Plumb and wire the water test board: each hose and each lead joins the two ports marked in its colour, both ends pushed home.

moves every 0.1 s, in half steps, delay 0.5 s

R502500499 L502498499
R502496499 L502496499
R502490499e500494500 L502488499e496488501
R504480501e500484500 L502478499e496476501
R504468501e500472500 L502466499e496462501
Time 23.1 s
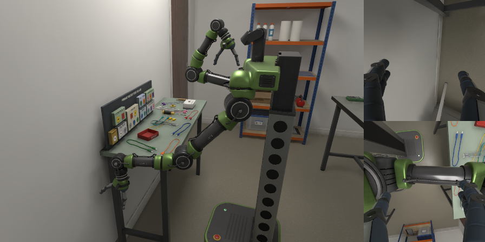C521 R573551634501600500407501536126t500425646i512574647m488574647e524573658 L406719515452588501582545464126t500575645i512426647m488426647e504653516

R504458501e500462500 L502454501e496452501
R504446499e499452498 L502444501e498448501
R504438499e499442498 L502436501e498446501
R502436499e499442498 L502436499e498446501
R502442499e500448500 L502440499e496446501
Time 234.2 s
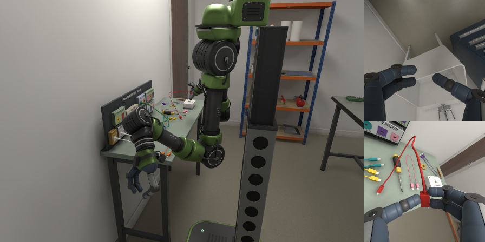C521 R520616687461547579535428560011t500486628i512514630m488514630e557616577 L469620402484596475569493428027t500522629i512479631m488479630e529616462

R505478503541436471500t500507497i500493497m500494498
R506476505541436471500t500508495m500493497
R506474505541434469500t500509495i500492496
R506474505541434469500
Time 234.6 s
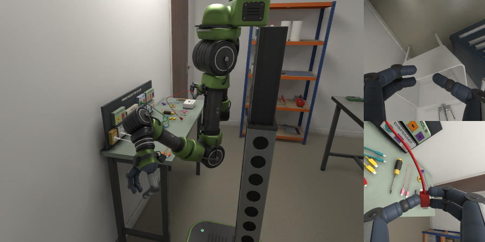C521 R520611687438535570499410543011t500486628i512514630m488514630e558616580 L469620402484596475569493428027t500522629i512479631m488479630e529616462

R506474505542432466500t500509495i500491496m500492496
R504474505540430467500
R504472505540430467500
R503472503540430467500
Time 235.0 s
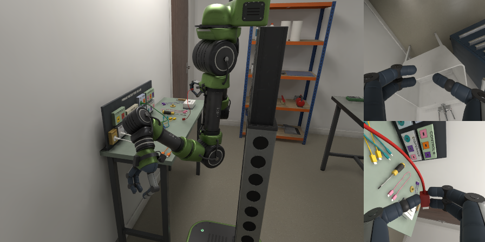C521 R520608688420532551471405515010t500487627i512514630m488514630e559614587 L469620402484596475569493428027t500522629i512479631m488479630e529616462

R501472504540430465500
R501470504540430465500
R501470504538428466500
R501470504538428466500
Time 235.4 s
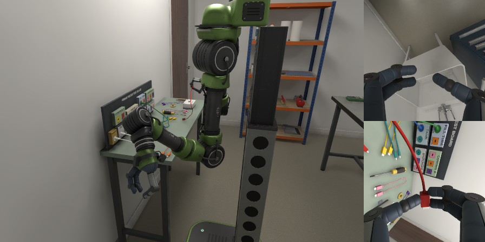C521 R520603688411539524455414476010t500487627i512514630m488514630e560612598 L469620402484596475569493428027t500522629i512479631m488479630e529616462

R499468502538428466500
R499470502536434468500
R500476500527452477500t500508496i500492496m500493497
Rt500506498i500493497m500495498
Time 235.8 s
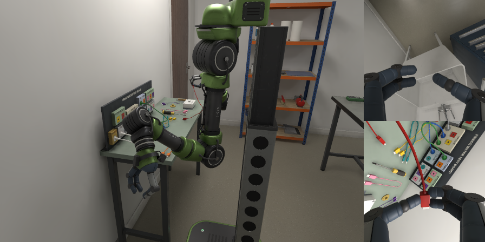C521 R520599689415552501456430443010t500487627i512514630m488514630e559608607 L469620402484596475569493428027t500522629i512479631m488479630e529616462

hold
hold
hold
hold
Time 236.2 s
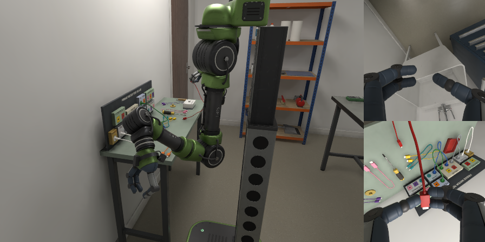C521 R520595689431570482475453415010t500487627i512514630m488514630e557603617 L469620402484596475569493428027t500522629i512479631m488479630e529616462

hold
hold
hold
hold
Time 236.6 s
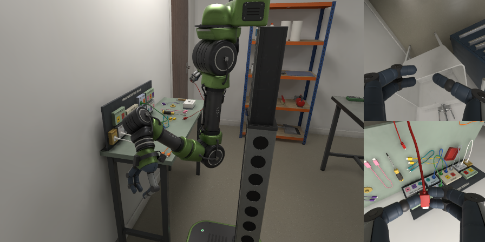C521 R520594689434573480479457412011t500486628i512514630m488514630e556602619 L469620402484596475569493428027t500522629i512479631m488479630e529616462

R502486499514476490500
R500476500529454477500
R498464501539436470500
R498460499542432466500
